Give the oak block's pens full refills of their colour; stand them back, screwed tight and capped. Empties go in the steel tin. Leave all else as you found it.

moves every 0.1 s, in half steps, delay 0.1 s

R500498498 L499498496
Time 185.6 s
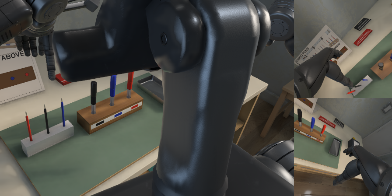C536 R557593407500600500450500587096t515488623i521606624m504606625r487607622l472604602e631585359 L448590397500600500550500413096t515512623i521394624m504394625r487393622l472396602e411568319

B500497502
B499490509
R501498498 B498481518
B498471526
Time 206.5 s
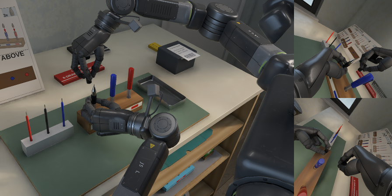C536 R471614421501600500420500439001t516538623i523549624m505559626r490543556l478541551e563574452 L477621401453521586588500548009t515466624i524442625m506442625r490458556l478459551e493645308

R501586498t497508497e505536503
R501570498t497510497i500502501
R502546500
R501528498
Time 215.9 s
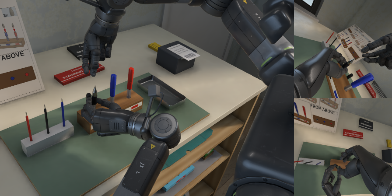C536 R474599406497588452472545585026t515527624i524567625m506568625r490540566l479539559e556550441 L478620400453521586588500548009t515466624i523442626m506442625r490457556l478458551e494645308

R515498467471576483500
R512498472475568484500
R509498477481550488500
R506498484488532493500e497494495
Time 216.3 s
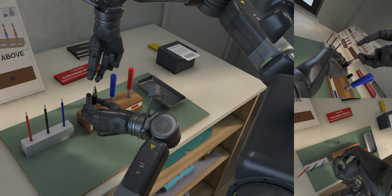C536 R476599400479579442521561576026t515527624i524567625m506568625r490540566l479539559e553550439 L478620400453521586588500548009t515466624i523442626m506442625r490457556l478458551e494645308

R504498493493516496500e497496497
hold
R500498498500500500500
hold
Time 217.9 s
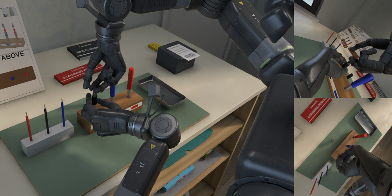C536 R475606399456577453552564556014t515533623i524562625m506561624r490540565l479539559e553551439 L478621400453521586588500548009t515466624i523442626m506442625r490457556l478458551e494645308

R501518498500496500500t501511497i499497499m500497499r500500497e498504500
R501514498500460500500t499490503i501505503m500507504r500500502l500500502e494510501
R503510497500416500500i501509504m500511505r500500502l500500502e493522506
R505508497500386498500i502510504m501513506r500500502e488528503
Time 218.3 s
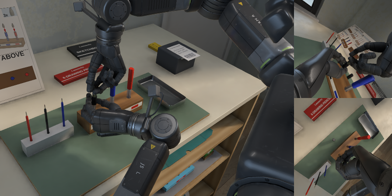C536 R476608399465577446541564565003t515538622i523557624m506556622r490540564l479539558e553552440 L478620400453521586588500548009t515466624i523442626m506442625r490457556l478458551e494645308

R505508497500378498500i501509502m501512504r500500501l500500501
R505508497500376498500i501510502m502513504r500500501
R508510498500376498500i500509502m502513504
R508510500500378498500i500509502e471522485
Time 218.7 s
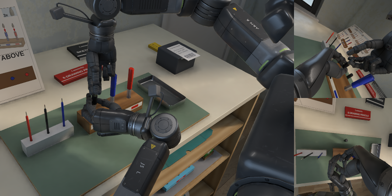C536 R479608399516577438480564574016t515530624i524561625m506562625r490540566l478539559e550557440 L478621400453521586588500548009t515466624i523442626m506442625r490457556l478458551e494645308

R506510500500380498500i499509502m502510503e470514479
R506512500500414498500i499509502m502510503e480514486
hold
R506512499500490498500i499509502
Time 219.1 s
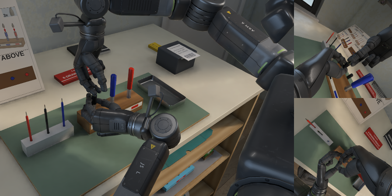C536 R480608400552577463437564545018t515530624i524562625m506564626r490540566l478539559e545560436 L477621400453521586588500548009t515466624i523442626m506442625r490457556l478458551e494645308

Ri499510502
hold
R504512499500496498500i499510502
R504508501501460498500i499511501m503508502
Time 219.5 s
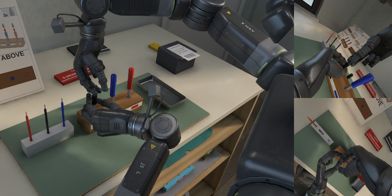C536 R481608400552577463437564544018t515530624i524562625m506564626r490540566l478539559e545560436 L478621400453521586588500548009t515466624i523442626m506442625r490457556l478458551e494645308

R504502501501416496500m503507502
R502496501501386496500i498510501e473506474
R500494502499378496500
R500494502500382498500m503503501
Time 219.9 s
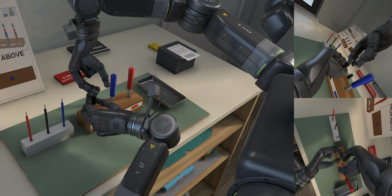C536 R481607402564577499423564503023t515530624i524567626m506568627r490540566l478539559e541561433 L477621400453521586588500548009t515466624i523442626m506442625r490457556l478458551e494645308

R500498502500386498500i498504501m502501500e486504485
R500500502500392498500i499502501m502501500 Li498511496m499507497
R498500500500394498500i499500500m501501500
R498500499500392498500i499499500m501500500
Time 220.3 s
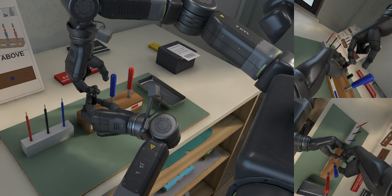C536 R480606405547576544444565449023t515530624i524569627m507567626r490540566l478539559e538561430 L477621400453521586588500548009t515466624i523442626m506442625r490457556l478458551e494645308

R498500499500392500500i499498500m501500500e500502502
R498500499500392500500i499498500m501500500
R498498499500396498500i499498500
R498500499500396498500i499497499m501500500
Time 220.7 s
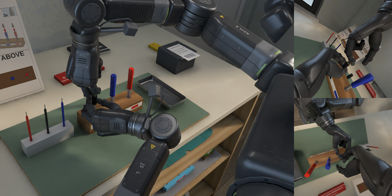C536 R478606405504576565494565424021t515530624i524567627m507564626r490540566l478539559e539562431 L478620400453521586588500548009t515466624i523442626m505442625r490457556l478458551e494645308

R499500496500396498500i499496499e513510517
R499498496500396498500m500501501
R499498496500394498500i499496499e517506520
R499498496500394498500
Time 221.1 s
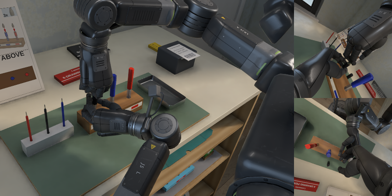C536 R475607404461576551547565440019t515530624i524565626m506563625r490540566l478539559e541564434 L478620400453521586588500548009t514466624i523442626m505442625r490457556l478458551e494645308

R501498496500398500500
R501498496500430500500i498496499
R501498498500468498500
Rm501503500
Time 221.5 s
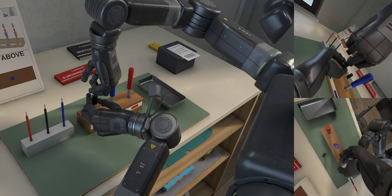C536 R474607403439576521572565476018t515530624i524564626m506562626r490540566l478539559e545567438 L478620400453521586588500548009t514466624i523442626m505442625r490457556l478458551e494645308

Ri499497499
R501498498500500500500
R501494498
R503484497i499497499
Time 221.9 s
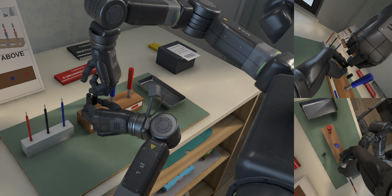C536 R474607403439577520573564477018t515530624i524563625m506563625r490540566l478539559e545567438 L478620400453521586588500548009t514466624i523443626m505442625r490457556l478458551e494645308

R503476497m501503501
R504476499
R502482500500518500500i500501500m500499500e499486494
R500490502500562500500i501502501e490480484
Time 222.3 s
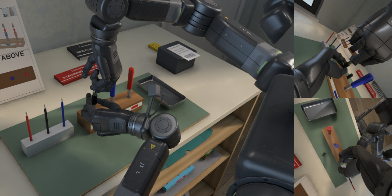C536 R475603403439577520573564476018t515530624i523560624m507566626r490540566l478539559e545565438 L478620400453521586588500548009t514466624i523442626m505442625r490457556l478458551e494645308

R500496500500600502500i501503501m499498500
R502500500502620501500
R504500501500622500500
R506498500500622500500e484490477
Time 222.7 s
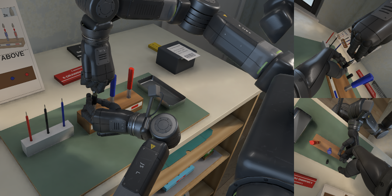C536 R476602405466576555541565435018t515530624i524563625m506564626r490540566l478539559e542562434 L478620400453521586588500548009t514466624i523442626m505442625r490457556l478458551e494645308

R506498500500622502500
R506498499502622501500e489488482
R506500499500622502500
R504498499500620502500
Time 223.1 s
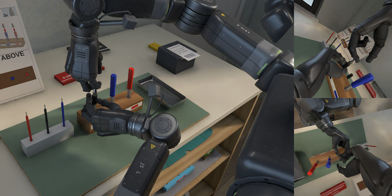C536 R479603405520576562478565427019t515530624i524563625m506564626r490540566l478539559e538560430 L478620400453521586588500548009t514466624i523442626m505442625r490457556l478458551e494645308

R503498497500622502500e500496498
R505498495500622502500 Lt500482494i499510496m501506498
R505498495500622502500e511490510
R503498497500622502500
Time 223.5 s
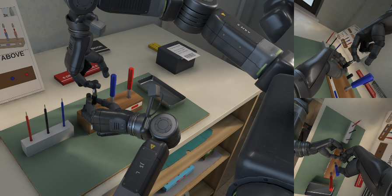C536 R481603403559576526430564469019t515530624i524563625m506564626r490540566l478539559e539559429 L478620400453521586588500548009t514466624i524442625m506442625r490457556l478458551e494645308

R503498497500624500500
R503500495500622500500e524492523
R500500494500622500500
R500498494502622500500e530484521
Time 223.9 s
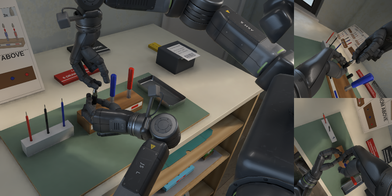C536 R481603401558576472431564533019t515530624i524563625m506564626r490540566l478539559e543558433 L478621400453521586588500548009t514466624i524442625m507442625r490457556l478458551e494645308

R499498496502622501500
R499498496500622502500e530480519
R499500496500622500500
R497498497500622500500e527474508 Lt502482494
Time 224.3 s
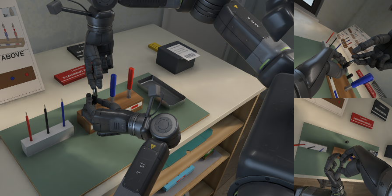C536 R479603399517577438480564574019t515530624i524563625m506564626r490540566l478539559e549555438 L478620400453521586588500548009t514466624i524442625m507442625r490457556l478458551e494644308

R496502499500622500500
R496506499500622500500
R498512499500602500500
R500516498500560500500e503488495
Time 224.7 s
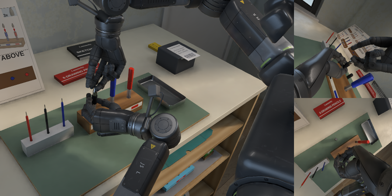C536 R476604399465577446542564564018t515530624i524563625m506564626r490540566l478539559e554550439 L478620400453521586588500548009t515466624i524442625m507442625r490457556l478458551e494645308

R502514500500504500500
R504508499500442500500
R504504499500398498500m500501500
R504502499500378498500e482532502
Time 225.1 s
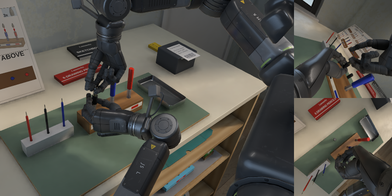C536 R476606399470577443535564568017t515530624i524562625m506562625r490540566l478539559e554550439 L478621400453521586588500548009t515466624i524443625m507442625r490457556l478458551e494645308

R506502499500376498500i500503501m501502500
R506500499500376500500m501503501
R506502500500376500500e469522485
R504502501500376500500i500503501m501503501
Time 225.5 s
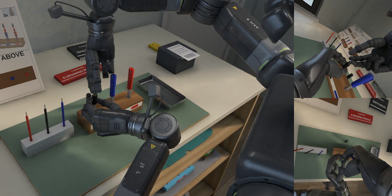C536 R479606399523577440472564571017t515530624i524562625m506562625r490540566l478539559e550556439 L478621400453521586588500548009t515466624i524443625m507442625r490457556l478458551e494645308

R504502501500376500500
R504502501500376500500i500503500m500504501e465518476
R502502501501376498500i500503500
R502502501501376498500e473508474
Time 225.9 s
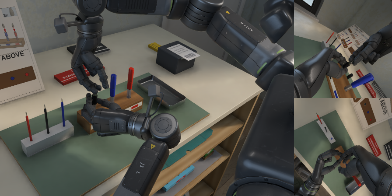C536 R481606401560577479428564526018t515530624i524563625m506562625r490540566l478539559e543559435 L478621400453521586588500548009t515466624i524443625m507442625r490457556l478458551e494645308

R502502501500376498500m501504501
R500500502498376500500
R499500502500376500500e487508489
R499500502500376498500i499501501m501505502
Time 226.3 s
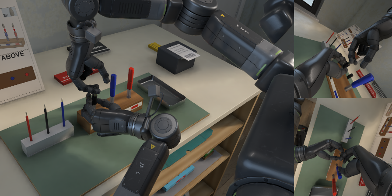C536 R481606404556577532433564462018t515530624i524564625m506562625r490540566l478539559e539561430 L478621400453521586588500548009t515466624i524442625m507442625r490457556l478458551e494645308

R498500500500374498500e498504499
R500500498500376498500i499500500
R498500499500378500500i499500500
R498502499500376498500e510508514
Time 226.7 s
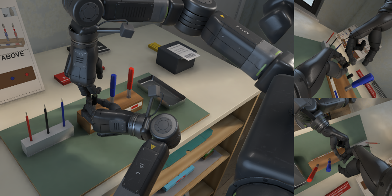C536 R478606405512576563485565425019t515530624i524565626m506563625r490540566l478539559e539561430 L478621400453521586588500548009t515466624i524443625m507442625r490457556l478458551e494645308

R498502499500374498500
R499502496500376498500i499500500 Lt503482494m499507497
R499502496500376498500m501506502
R499502496500376498500e521514526
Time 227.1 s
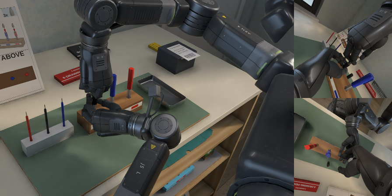C536 R475606404455576546553564445018t515530624i524564626m506562625r490540566l478539559e542565435 L478621400453521586588500548009t515466624i524443625m506442625r490457556l478458551e494645308

R501500498501394498500i499500500
R501500498502438500500
hold
Ri499499499m501507502
